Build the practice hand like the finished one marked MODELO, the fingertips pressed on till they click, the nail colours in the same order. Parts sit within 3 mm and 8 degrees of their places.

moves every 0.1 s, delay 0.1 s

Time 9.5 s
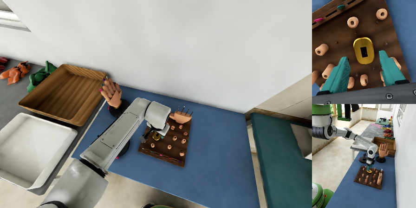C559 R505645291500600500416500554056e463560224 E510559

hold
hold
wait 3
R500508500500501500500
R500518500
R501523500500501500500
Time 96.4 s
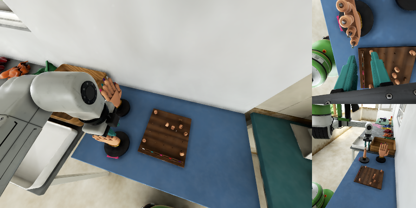C559 R467601282500600500515500599028e454540201 E510559

R551520506
R551520506e504513521
R551520506
R550521506
R551521506
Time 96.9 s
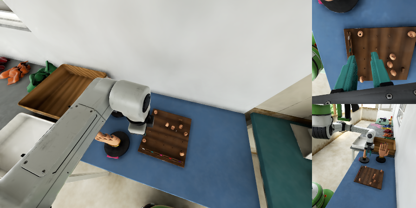C559 R494613286500600500515500599028e456548212 E510559

R551520506
R550520506
R550520506
R551520507e518516536
R551520506
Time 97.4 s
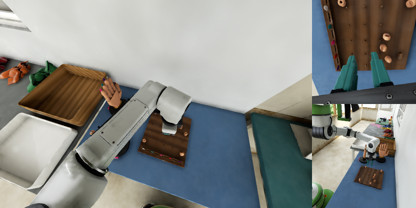C559 R518622289500600500515500599028e462557226 E510559

R550522506
R547525506500500500500
R542527505
R531529503
R519528502500500500500
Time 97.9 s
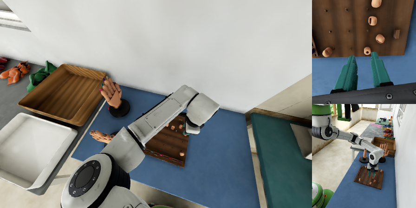C559 R543637292500600500515500599028e477569244 E510559

R509523501
R503517500
R500509500
hold
hold
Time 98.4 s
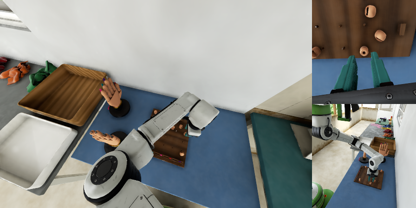C559 R546645293500600500515500599028e479573245 E510559

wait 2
R500509500
R500518500
R501522499
R500521500
R500518500
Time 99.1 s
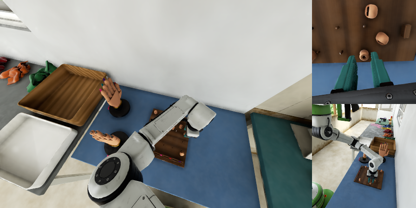C559 R546651293500600500515500599028e481576244 E510559

R500514500
R500507500
R500502500
hold
R500499500501500500482
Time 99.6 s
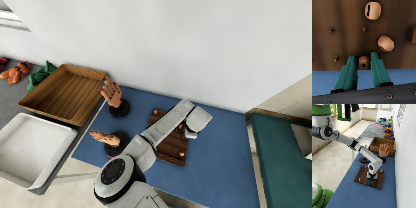C559 R546657293500600500515500599028e482578243 E510559

hold
hold
hold
hold
hold
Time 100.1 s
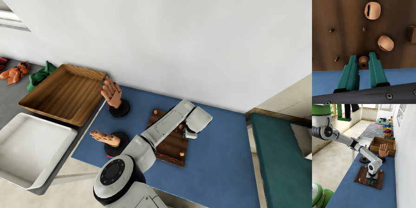C559 R546657293500600501515499599018e482578243 E510559

hold
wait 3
R500489500499500500500
R499478499
R490466498
R481460497
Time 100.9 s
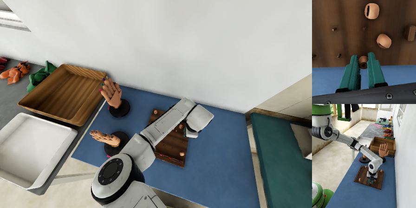C559 R545651292500600500515500599018e479575243 E510559

R469460496
R461464494
R456468493e473472475
R454470493
R453471493
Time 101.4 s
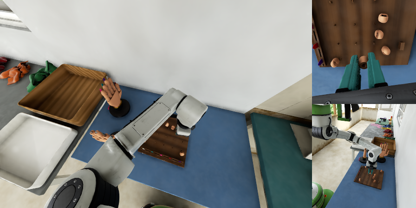C559 R529633290500600500515500599018e468564235 E510559

R453472493
R454472494
R454472494
R453472493
R453472493
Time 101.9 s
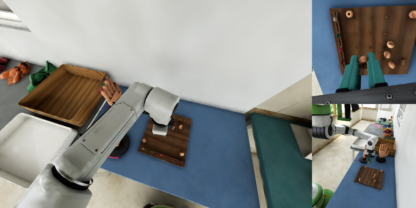C559 R502617286500600500515500599018e457550215 E510559

R454472493
R454472493e492476475
R453472493
R453471494
R453472494
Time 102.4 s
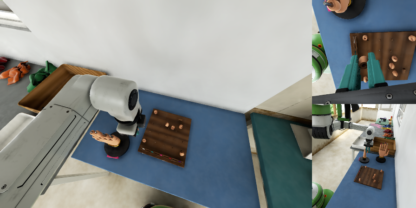C559 R480603283500600500515500599018e454540204 E510559

R453473493
R455478493
R459485494e499486490
R468498496e500495494
R478509497e500502497
